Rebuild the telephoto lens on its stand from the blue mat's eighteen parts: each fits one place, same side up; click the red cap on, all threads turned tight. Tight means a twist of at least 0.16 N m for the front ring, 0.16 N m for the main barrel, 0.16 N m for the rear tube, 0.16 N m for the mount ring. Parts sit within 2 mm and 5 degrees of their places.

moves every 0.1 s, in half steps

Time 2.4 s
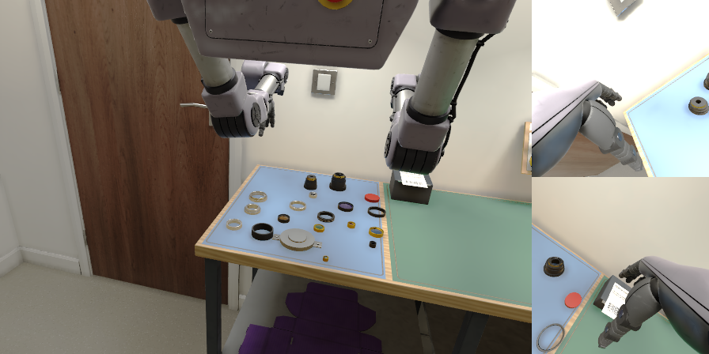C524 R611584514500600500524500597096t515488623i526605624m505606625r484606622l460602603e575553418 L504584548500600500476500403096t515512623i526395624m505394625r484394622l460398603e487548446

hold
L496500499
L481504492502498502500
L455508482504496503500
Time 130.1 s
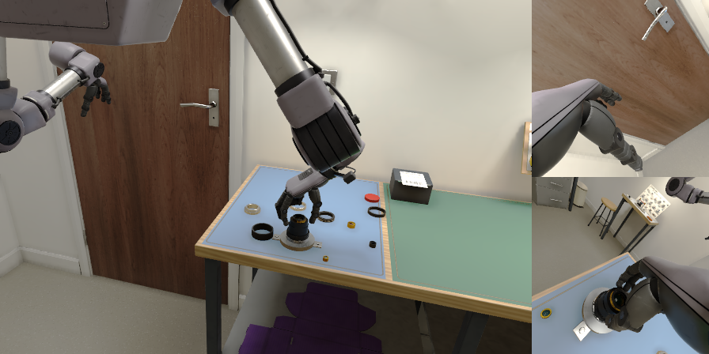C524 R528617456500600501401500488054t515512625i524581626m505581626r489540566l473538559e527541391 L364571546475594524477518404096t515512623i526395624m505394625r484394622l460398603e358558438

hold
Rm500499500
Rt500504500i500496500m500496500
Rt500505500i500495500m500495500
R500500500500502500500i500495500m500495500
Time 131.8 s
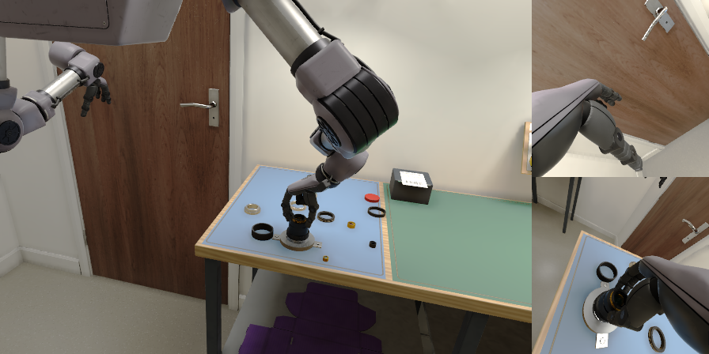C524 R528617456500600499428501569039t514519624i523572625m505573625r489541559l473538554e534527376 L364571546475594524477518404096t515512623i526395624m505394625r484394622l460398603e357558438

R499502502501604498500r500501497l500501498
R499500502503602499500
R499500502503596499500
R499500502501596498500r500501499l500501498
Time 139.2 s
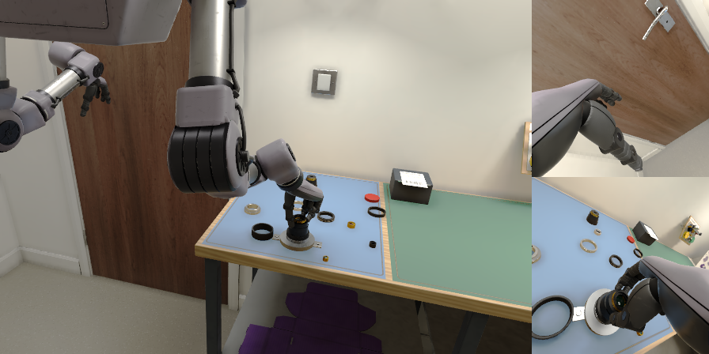C524 R528617457500600501577500564039t510518624i523570625m505573625r488543555l472540550e483543368 L364571546475594524477518404096t515512623i526395624m505394625r484394622l460398603e357558438

R503500497498514499500t513535489i499485496
hold
Rt506534489m500481493
Rt504532490i499487496m500482493
Rt502516497i499494499m500491498
Rt500499500i500500501m500499500
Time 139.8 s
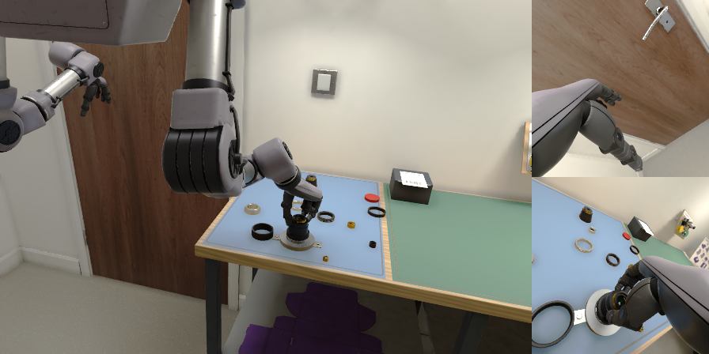C524 R527617457500600501580500560038t517518624i523570625m505573625r488543555l472540550e481544369 L364571546475594524477518404096t515512623i526395624m505394625r484394622l460398603e357558438

R504500495498504499500i500501500m500501500
hold
Rt500501500i500500499m500501500
R501500498500502500500t499500500i500501500m500502500
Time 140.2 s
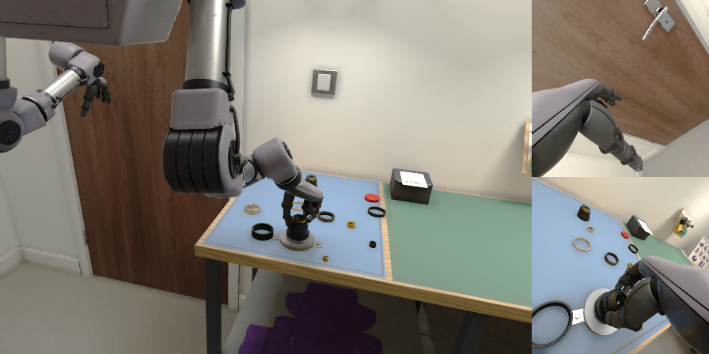C524 R528617457500600500581500558043t517516625i523572625m505574626r488543555l472540550e481544369 L364571546475594524477518404096t515512623i526395624m505394625r484394622l460398603e357558438

Rt499496500i500505500m500506500r500500501l500500501
R501498498500502500500t498494500i501510500m500508500r500499505l500499504
R500492500t498492500i501512500m500509500l501497505
R500484500500498500500t499492500i501511500m500510500r500499505l501498506
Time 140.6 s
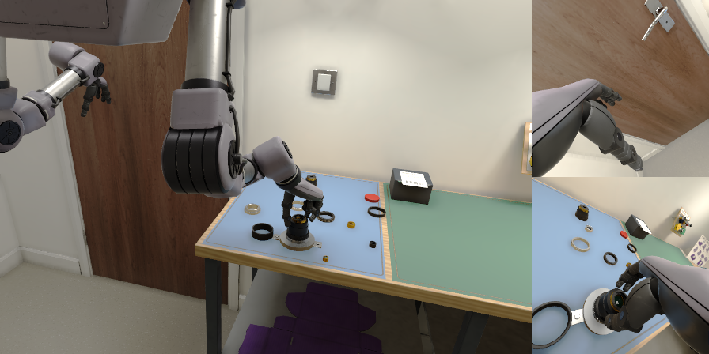C524 R528616457500600500582500557057t516510625i524582625m505582626r488542559l473539554e481544369 L364571546475594524477518404096t515512623i526395624m505394625r484394622l460398603e357558438

R489476502500484500500t499492500i501510500m500510500r500499505l500499505
R469468507500466500500t500491500i501510500m500511500r500499505
R443488515500446500500t500491500i501509500m500509500r500499504l500500502
R419520520499432502500
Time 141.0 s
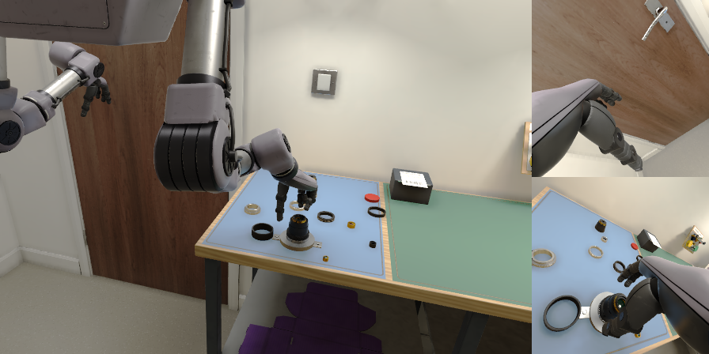C524 R521612458500600500565500576081t515499625i525595626m505596626r489541565l473538559e478542366 L364571546475594524477518404096t515512623i526395624m505394625r484394622l460398603e357558438

R417536522500434500500
R428536520502442501500
R450532513501458503500
R474528507499476502500
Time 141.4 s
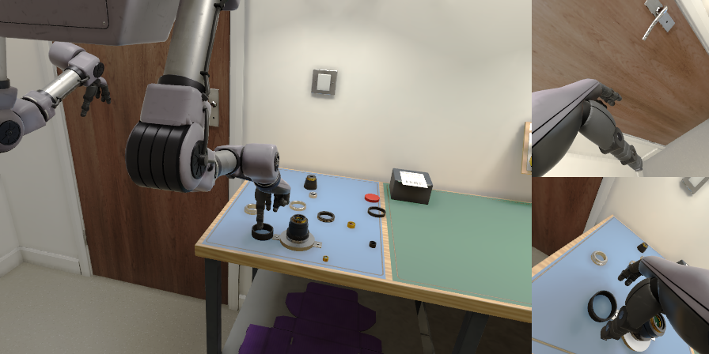C524 R506619462500600500528500596086t515496625i525597625m505598626r489540566l473538559e469544369 L364571546475594524477518404096t515512623i526395624m505394625r484394622l460398603e358558438

R488518504
R495510502
hold
hold
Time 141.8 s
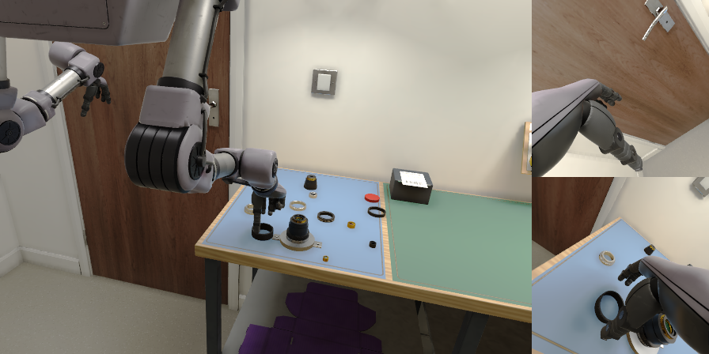C524 R504622463500600500524500597086t515496625i525597625m505598626r489540566l473538559e469545371 L364571546475594524477518404096t515512623i526395624m505394625r484394622l460398603e357558438

hold
R500502500t500499500
R503508499t500503500i500496500m500497500
R503516499t500504500i500495500m500496500
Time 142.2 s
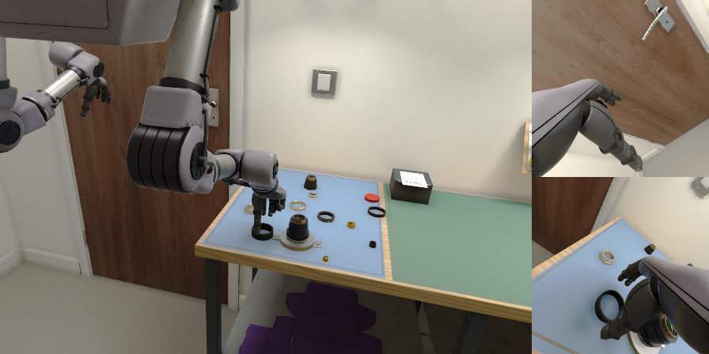C524 R504623463500600500525500597083t515497625i525595626m505596626r489540566l473538559e469545371 L364571546475594524477518404096t515512623i526395624m505394625r484394622l460398603e357558438

R501522498i500495500
R500524500t500503500i500495500m500496500
R500522500t500504500i500495500m500496500
R500516500i500495500m500496500
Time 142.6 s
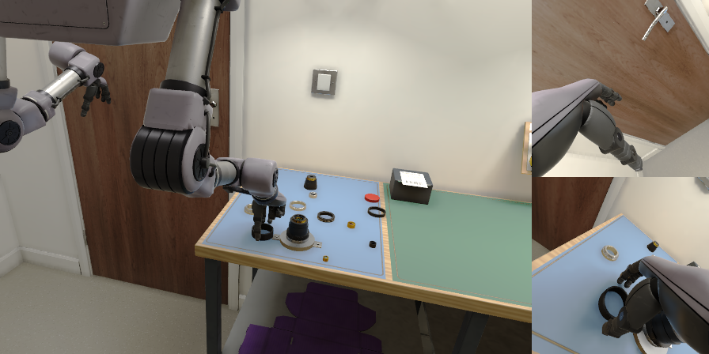C524 R504628463500600500525500597073t515502625i524588625m505591626r489540566l473538559e469546372 L364571546475594524477518404096t515512623i526395624m505394625r484394622l460398603e357558438

R500510500t500503500i500495500m500495500
R500506500t500503500i500495500m500495500
Rt500503500i500495500m500495500
Rt500503500i500495500m500495500
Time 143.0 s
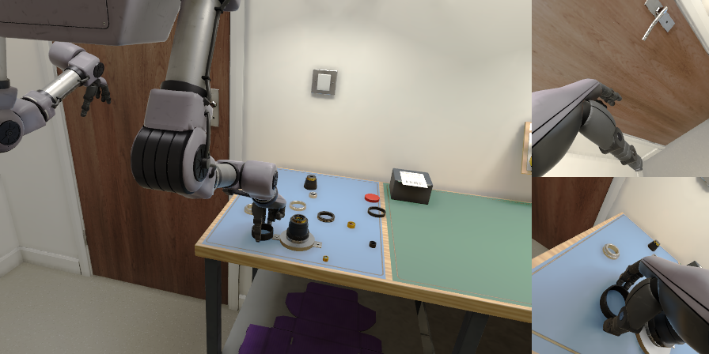C524 R504629462500600500525500597063t515506625i524582625m505585626r489540566l473538559e470546373 L364571546475594524477518404096t515512623i526395624m505394625r484394622l460398603e357558438

Rt500504500i500495500m500495500
Ri500495500m500494500
Rt500504500i500495500m500494500
Rt500504500i500495500m500494500
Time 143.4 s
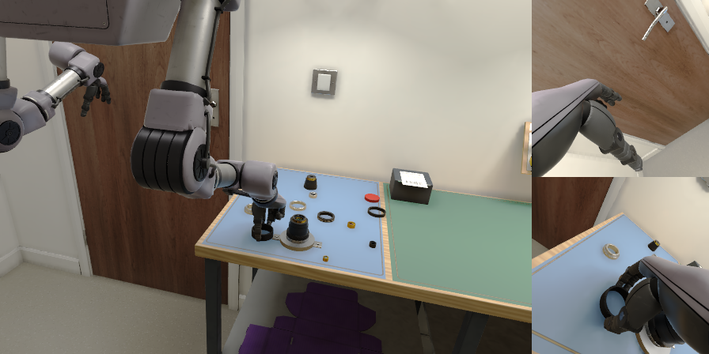C524 R504629462500600500525500597055t515508625i523577626m505579626r489540566l473538559e470546373 L364571546475594524477518404096t515512623i526395624m505394625r484394622l460398603e357558438

Rt500499500i500501500m500494500
Rt500503500i500499500m500498499
Rt500509499i500497499m500497498r500500498l500500498
R500492500t500514499i500494499m500496498r500500497
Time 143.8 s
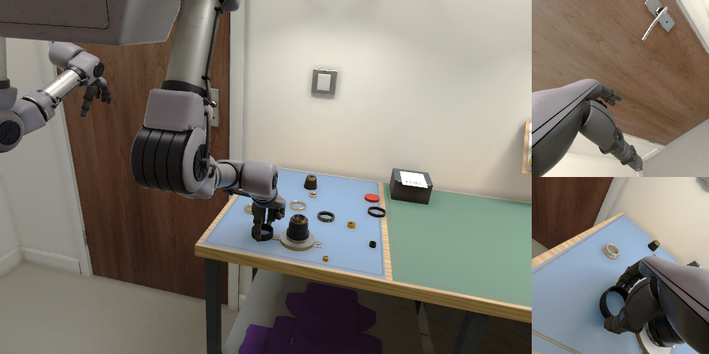C524 R504629462500600500525501597053t515509624i523577625m505578625r489540565l473538558e470546373 L364571546475594524477518404096t515512623i526395624m505394625r484394622l460398603e357558438

R500482500l500500497
R500466500500502500500t501513499i499493499m500493498r500500497
R502450501500504500500r500500497l500500498
R509434499500508500500m500493499l500500498
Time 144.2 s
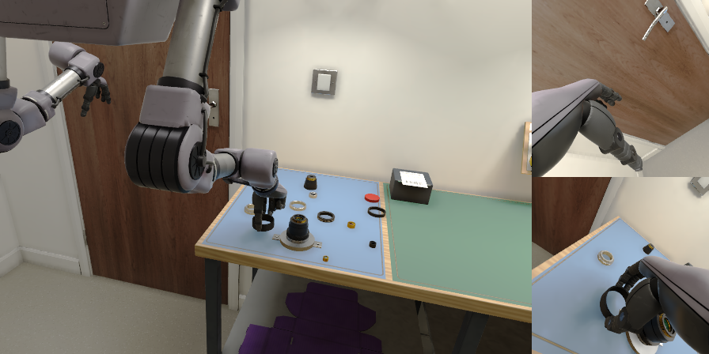C524 R505620462500600500527500596052t515509624i523576625m505577625r489540561l473538556e469544370 L364571546475594524477518404096t515512623i526395624m505394625r484394622l460398603e357558438

R521424495500510500500r500500497l500500498
R549430489498512499500
R576440482498514499500r500501497l500501498
R580460481500512500500
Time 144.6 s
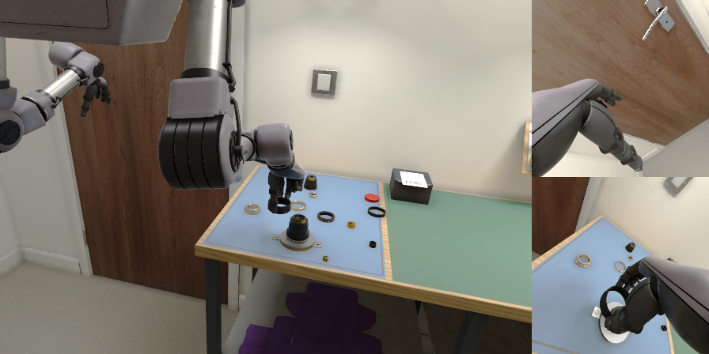C524 R517606459500600499536501593052t515509624i523576625m505577625r488541558l473538553e482540363 L364571546475594524477518404096t515512623i526395624m505394625r484394622l460398603e357558438

R572478485500510500500
R553496490500508500500r500501498l500501498
R540504492
R521510495498502499500
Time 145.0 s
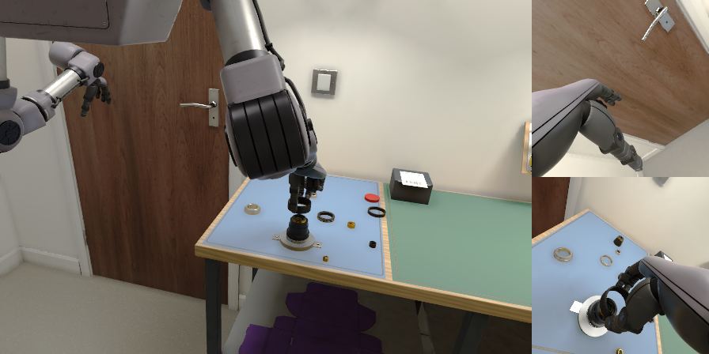C524 R528605457500600499540501592052t515509624i523576625m505577625r488542556l472539551e503532359 L364571546475594524477518404096t515512623i526395624m505394625r484394622l460398603e357558438

R507512498
R498510499
hold
hold
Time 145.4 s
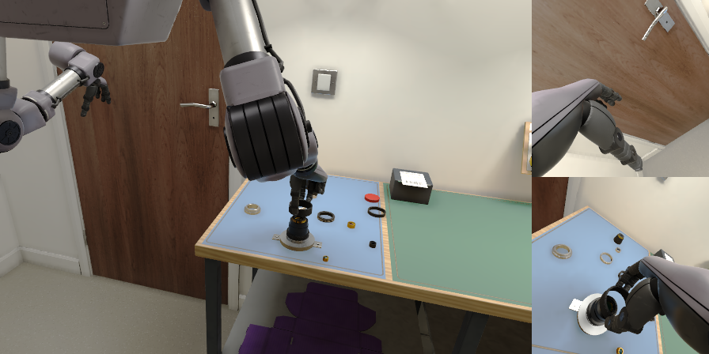C524 R528606457500600498540502591052t515509624i523576625m505577625r488542556l472539551e503532359 L364571546475594524477518404096t515512623i526395624m505394625r484394622l460398603e357558438

hold
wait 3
R499512502
R497524501
R497526501
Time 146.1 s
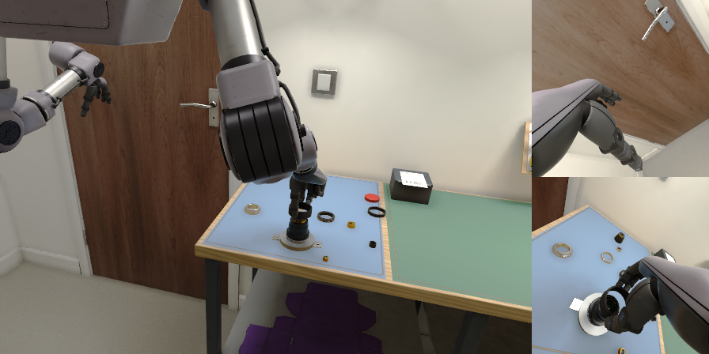C524 R528609457500600498540502591052t515509624i523576625m505577625r488542556l472539551e501534360 L364571546475594524477518404096t515512623i526395624m505394625r484394622l460398603e358558438

R500520500
R500514500
R500510500
R500510500
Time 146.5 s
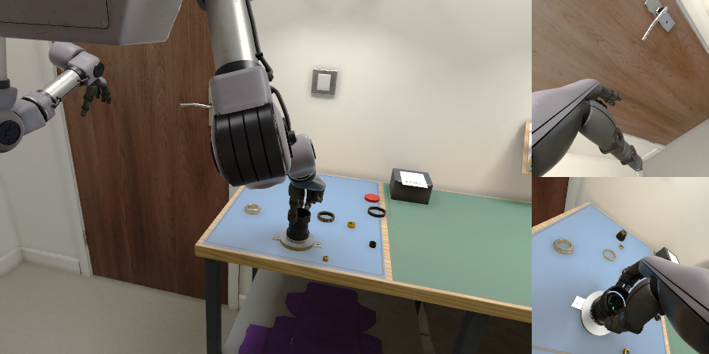C524 R528613457500600498540502591052t515509624i523576625m505577625r488542556l472539551e499536362 L364571546475594524477518404096t515512623i526395624m505394625r484394622l460398603e357558438

R500512500500502500500
R500512500500508500500
R500510500500516500500
R502510501500524500500
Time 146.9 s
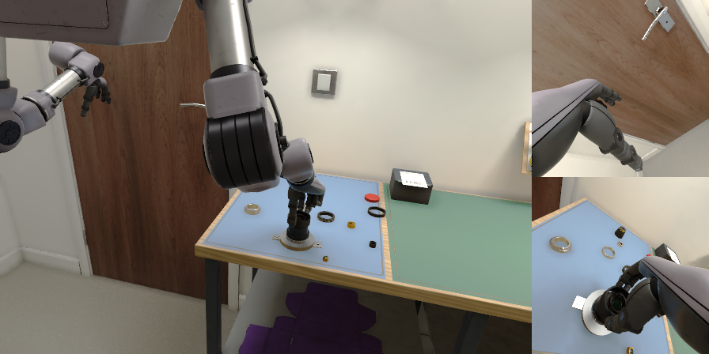C524 R528615457500600498546502589052t515509624i523576625m505577625r488542556l472539551e495538363 L364571546475594524477518404096t515512623i526395624m505394625r484394622l460398603e357558438

R500512500500530500500
R500518500500528500500
R500524500500522500500
R500520500501512498500
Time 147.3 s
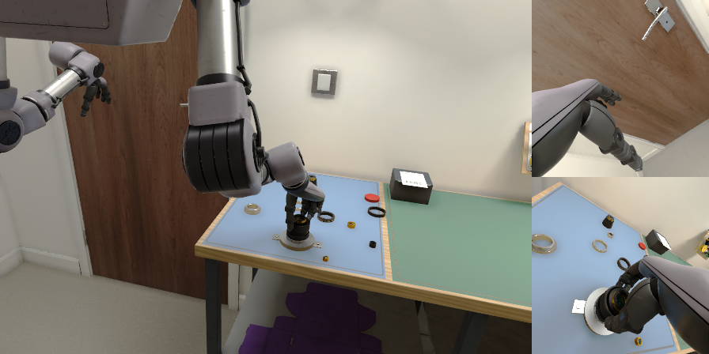C524 R528619457499600498563502578052t515510624i523576625m505577625r488542556l472539551e488542366 L364571546475594524477518404096t515512623i526395624m505394625r484394622l460398603e358558438

R500514500
R500508500500500500500
hold
hold
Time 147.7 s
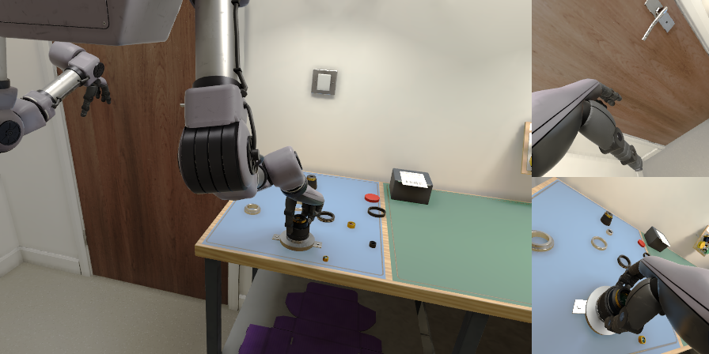C524 R528621457499600499564501577052t515509624i523576625m505577625r488542556l472539551e487543367 L364571546475594524477518404096t515512623i526395624m505394625r484394622l460398603e357558438

Rt501506500i500497500m500497499
R500500500500502500500t499500500i500499500m500499500
Rt500499500i500501500m500501500
R499500502500502500500
Rt501500500i500501500m500501500
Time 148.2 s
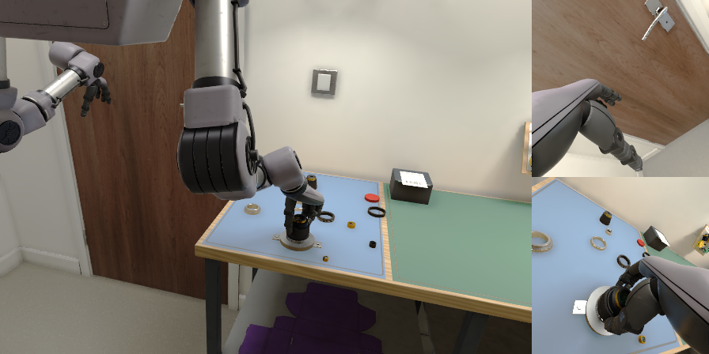C524 R528621457500600499565501576056t515507624i523578625m505579626r488542556l472539551e487543368 L364571546475594524477518404096t515512623i526395624m505394625r484394622l460398603e357558438

R500498500t500499500i500502500m500502500
R500490500t500495500i500505500m500505500r500500501
R500480500t500493500i501511500m500510500r500499505l500499504
R502464501500498500500t500491500i501513500m500512500r500499505
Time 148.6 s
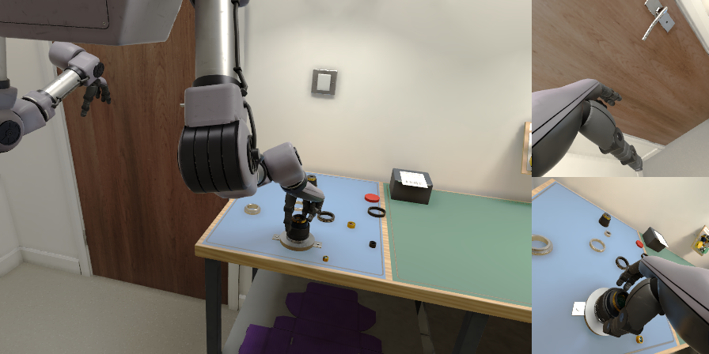C524 R528618457499600499565501576069t515502624i524586625m505586626r488541559l473539553e487542367 L364571546475594524477518404096t515512623i526395624m505394625r484394622l460398603e357558438

R509450505500496500500t500492500i501512500m500511500r500499505l500499505
R533452521500492500500t500496500r500499505l500499505
R558464539500490500500t501500500r500499505
R580488554500490500500t500502500
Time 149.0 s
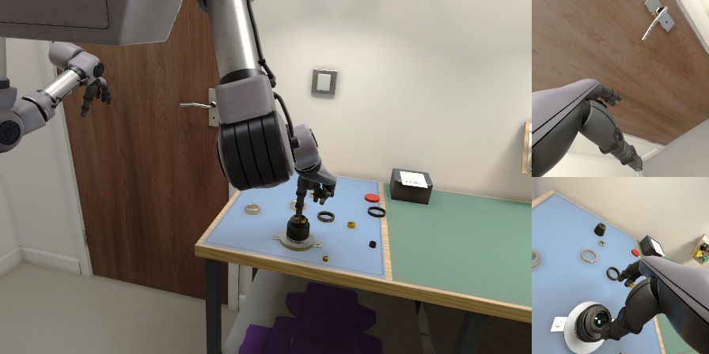C524 R537609463499600499560501580083t515497624i525595625m505595626r489540565l473538559e500540366 L364571546475594524477518404096t515512623i526395624m505394625r484394622l460398603e357558438

R590510560500490500500l500500501
R592518563501488498500
R593518564501488498500
R596518563503490499500
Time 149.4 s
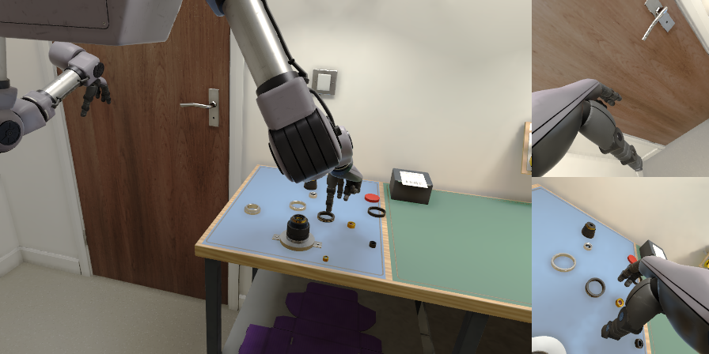C524 R558613477499600499553501585082t515498624i525595625m505595626r489540566l473538559e518541380 L364571546475594524477518404096t515512623i526395624m505394625r484394622l460398603e357558438

R596518563503490499500
R593520564501490498500
R592520563501490498500
R588518560501490498500
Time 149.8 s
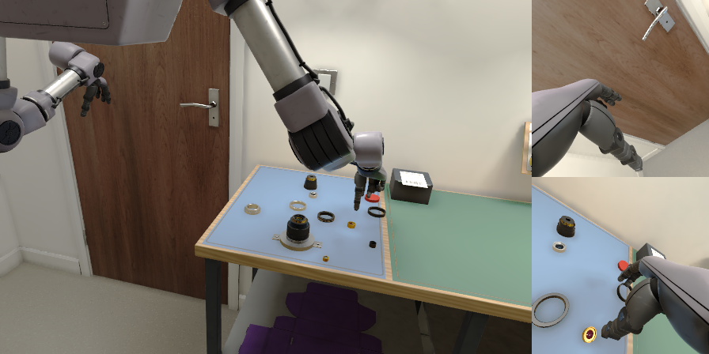C524 R579617491499600500546500589082t515498624i525595625m505595626r489540566l473538559e527544400 L364571546475594524477518404096t515512623i526395624m505394625r484394622l460398603e358558438

R582518555501490498500
R566518545501492498500
R547518533500494500500
R527518519
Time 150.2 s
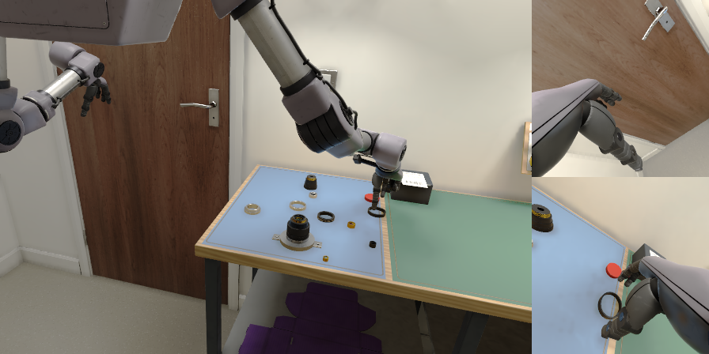C524 R592621500499600501541500591082t515498624i525595625m505595626r489540566l473538559e531543421 L364571546475594524477518404096t515512623i526395624m505394625r484394622l460398603e358558438

R512516509
R504514501499500497500
hold
R500502500
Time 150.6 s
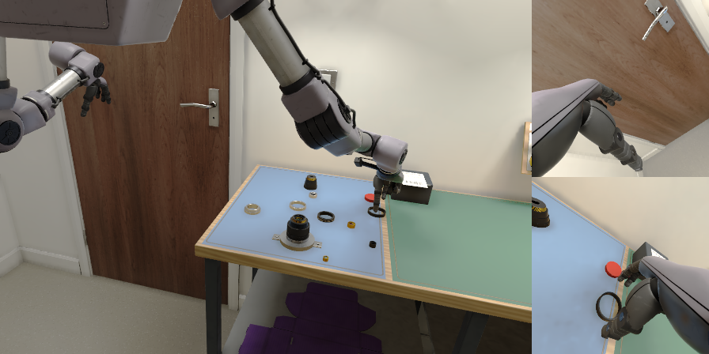C524 R593623500500600500541500591082t515498624i525595625m505595626r489540566l473538559e531543425 L364571546475594524477518404096t515512623i526395624m505394625r484394622l460398603e357558438

hold
hold
hold
R499508502t500504500i500496500m500497500
R497516501t500505500i499495500m500496500
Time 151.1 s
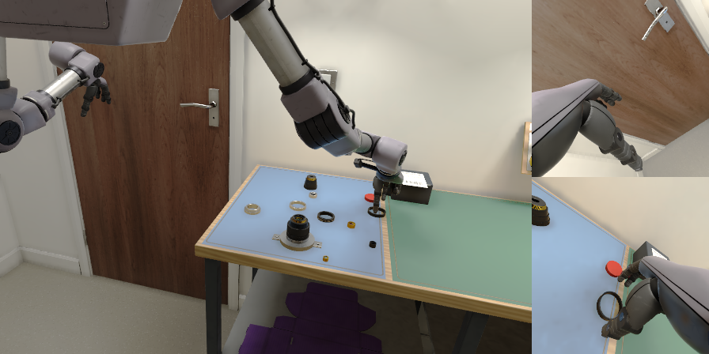C524 R593625500500600500541500591078t515500624i525593625m505593626r489540566l473538559e531543426 L364571546475594524477518404096t515512623i526395624m505394625r484394622l460398603e357558438

R498522499t500505500i499495500m500496500
R500522500t500505500i499495500m500495500
R500520500t500505500i499495500m500495500
R499516502t500505500i500495500m500495500
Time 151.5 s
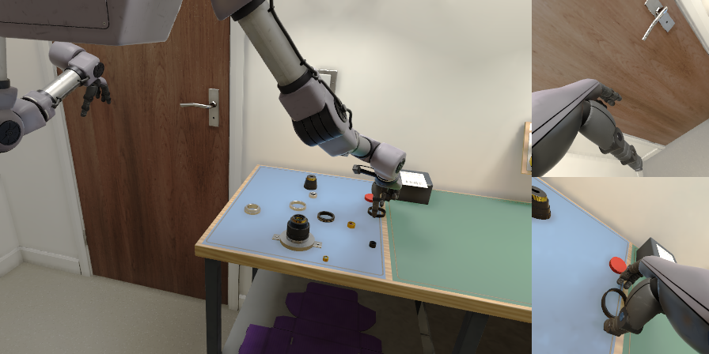C524 R593629500500600500541500591065t515506624i524586625m505587626r489540566l473538559e530543430 L364571546475594524477518404096t515512623i526395624m505394625r484394622l460398603e357558438

R500510500t500505500i500495500m500495500
R500506500t500504500i500495500m500495500
Rt500504500i500495500m500495500
Rt500504500i500495500m500495500
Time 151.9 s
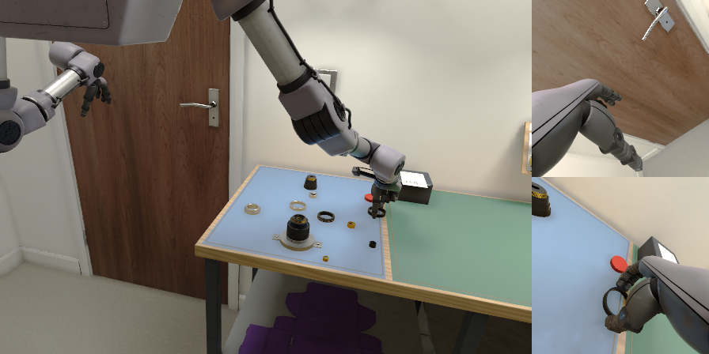C524 R593630500500600500541500591055t515511624i524580625m505582626r489540566l473538559e530543432 L364571546475594524477518404096t515512623i526395624m505394625r484394622l460398603e357558438

Rt500504500i500495500m500494500
Rt500504500i500495500m500494500
Rt500499500i500501500m500494500
Rt500504500i500499500m500499499
Rt501509499i500497499m500498498r500500498l500500498
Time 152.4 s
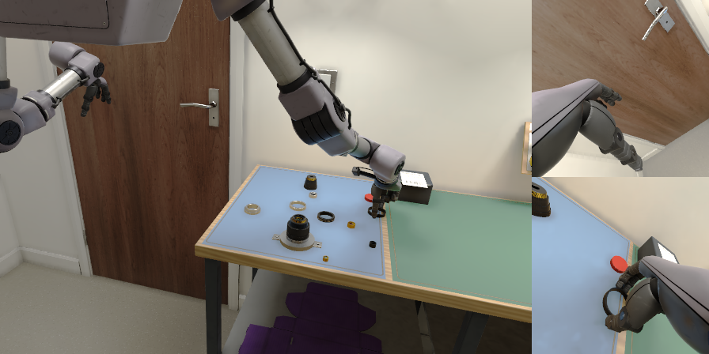C524 R593630500500600500541500591051t515512624i523578625m505578626r489540566l473538559e530543432 L364571546475594524477518404096t515512623i526395624m505394625r484394622l460398603e357558438

Rt501513499i500495500m500497499r500500497
R500498500t500510499m500495499l500500497
R500492500t500511499i500494499m500494499r500500497
R499484497r500500497l500500498
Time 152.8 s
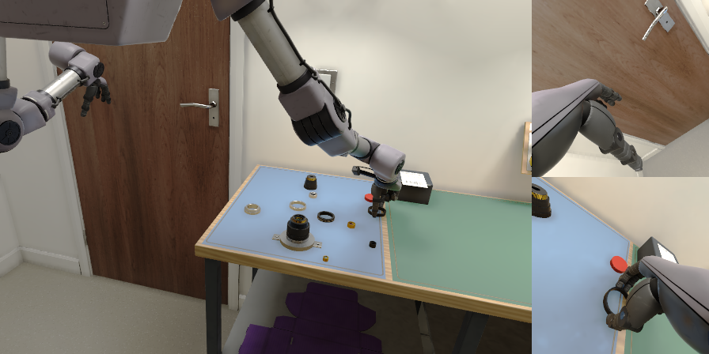C524 R592629500500600500541500591049t515514624i523577625m505578625r489540562l473538556e530543431 L364571546475594524477518404096t515512623i526395624m505394625r484394622l460398603e357558438

R488472491t501510499l500500498
R471466480r500500497l500500498
R447472465
R429474451r500501497l500501498
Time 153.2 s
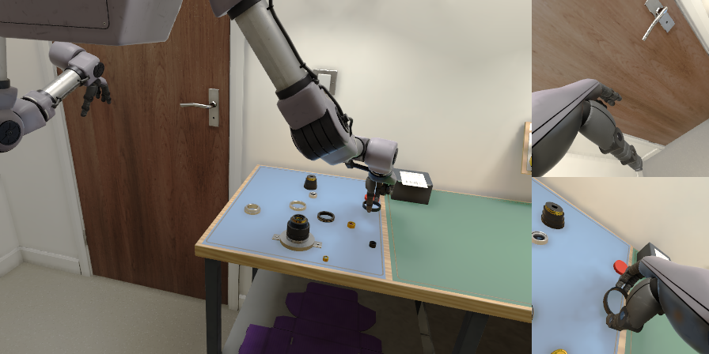C524 R584623494501600500541500591049t515514624i523577625m505578625r489540558l473538554e528545415 L364571546475594524477518404096t515512623i526395624m505394625r484394622l460398603e357558438

R417474442
R408472439
R401474434502500501500r500501499l500501499
R401474434
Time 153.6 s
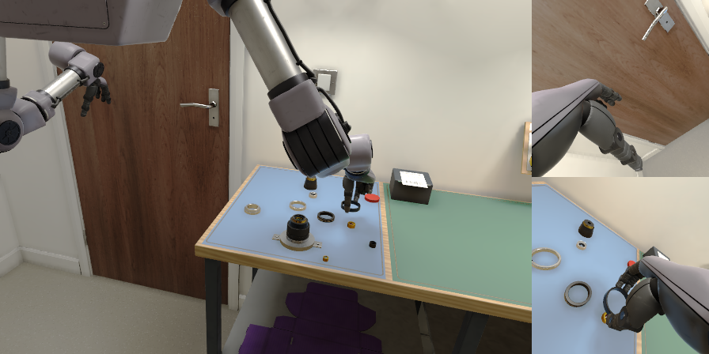C524 R564616481501600500541499591049t515514624i523577625m505578625r488542557l473539552e524543390 L364571546475594523477518404096t515512623i526395624m505394625r484394622l460398603e357558438

R403474435
R403472435r500501499l500501499
R405474436
R407476436
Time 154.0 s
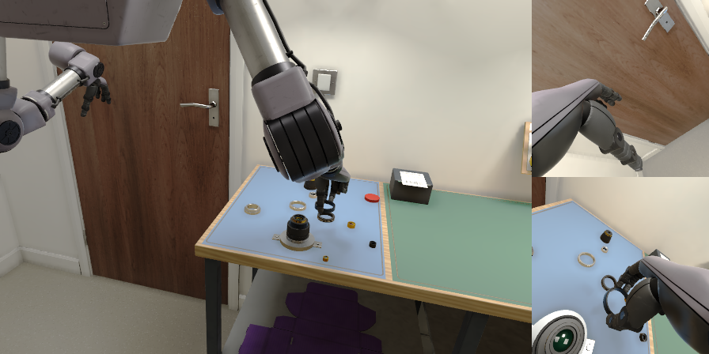C524 R543610467501600501541499591049t515514624i523577625m505578625r488543556l472540551e516537371 L364571546475594524477518404096t515512623i526395624m505394625r484394622l460398603e357558438

R418480445
R432484455
R449492465502498501500
R463502475
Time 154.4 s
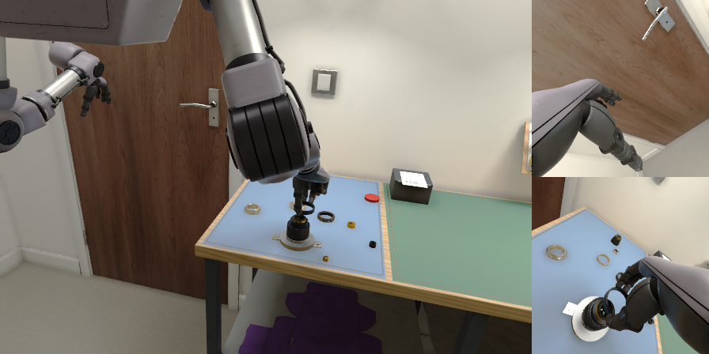C524 R529607458501600501541498591049t515514624i523577625m505578625r488543555l472540551e504533360 L364571546475594524477518404096t515512623i526395624m505394625r484394622l460398603e357558438

R480510486
R491514495
R500510500
R500506500
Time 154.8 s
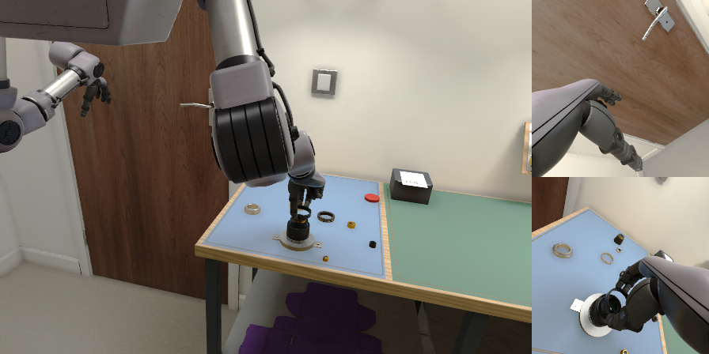C524 R527610457501600502541498591048t515514624i523576625m505578625r488543555l472540551e499534360 L364571546475594524477518404096t515512623i526395624m505394625r484394622l460398603e357558438

hold
hold
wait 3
R499510502496500499500
R497518501494502498500
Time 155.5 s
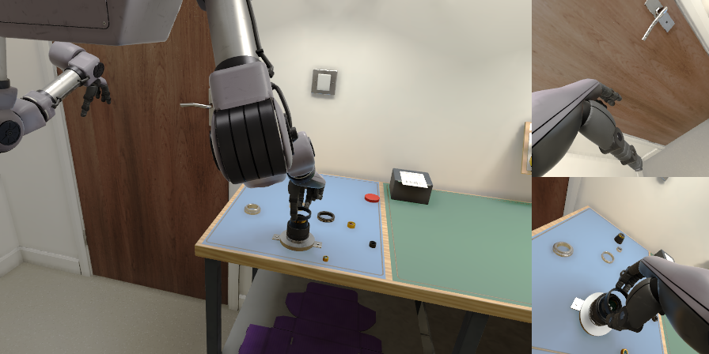C524 R527611457501600500540499591048t515514624i523576625m505578625r488543555l472540551e498535360 L364571546475594524477518404096t515512623i526395624m505394625r484394622l460398603e357558438

R495518502496510499500
R499512502498518499500
R501512503500526500500
R501512503501532498500
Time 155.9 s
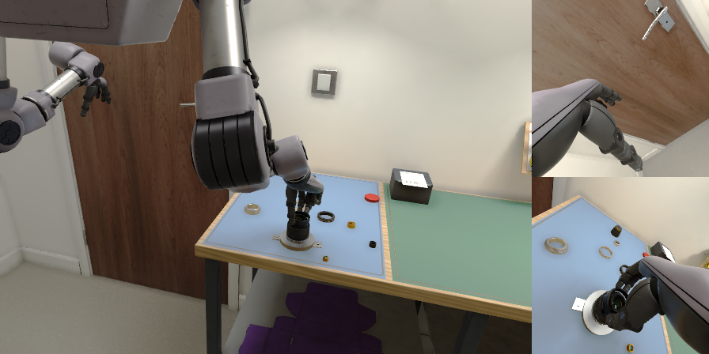C524 R527614457502600498552501585048t515514624i523576625m505578625r488543555l472540551e491539363 L364571546475594524477518404096t515512623i526395624m505394625r484394622l460398603e357558438

R499514502501528498500
R500514500500520500500
R500508500
hold
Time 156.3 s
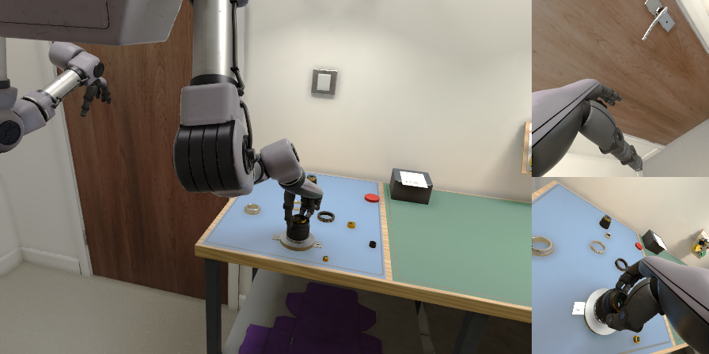C524 R527617457502600498564500577048t515514624i523576625m505578625r488543555l472540551e485542366 L364571546475594524477518404096t515512623i526395624m505394625r484394622l460398603e358558438

R500500500
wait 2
Rt501505500i500498500m500497500
R500500500500502500500t499500500i500499500m500499500
Rt500499500i500501500m500501500
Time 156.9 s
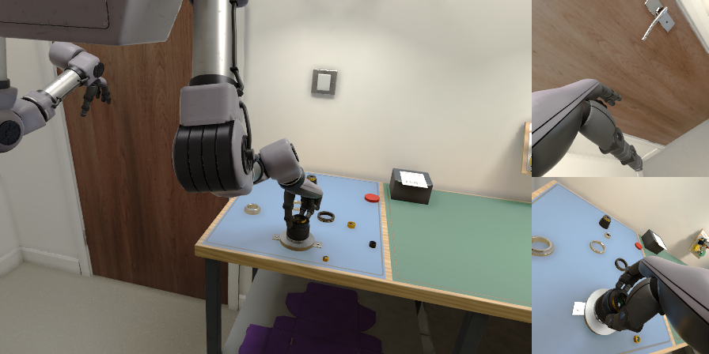C524 R527617457502600498565500576050t515513624i523576625m505578625r488543555l472540551e485542366 L364571546475594524477518404096t515512623i526395624m505394625r484394622l460398603e357558438

R500500500500502500500
Rt500499500i500502500m500501500
R500498500t500499500m500502500
R500490500t500495500i500505500m500505500r500500501
R501480503t500495500i501508500m500507500r500498505l500499504
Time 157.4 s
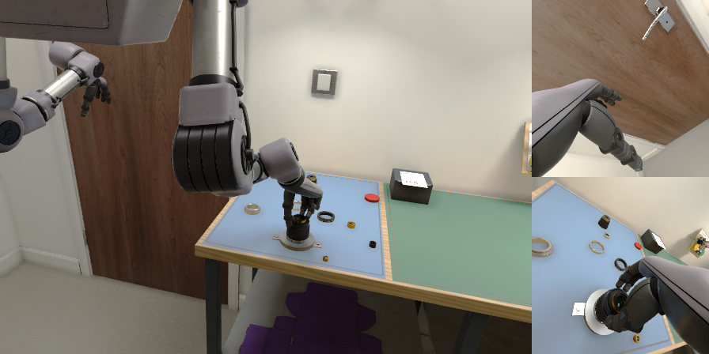C524 R527616457502600498565500576055t515511624i523579625m505581625r488543556l472540551e485542366 L364571546475594524477518404096t515512623i526395624m505394625r484394622l460398603e357558438

R505470510m500505500r500497506l501498505
R507462526500502500500t500499500r500498507l501498506
R515476555r500500505l500499504
R523496584500502500500r500500504l500500503
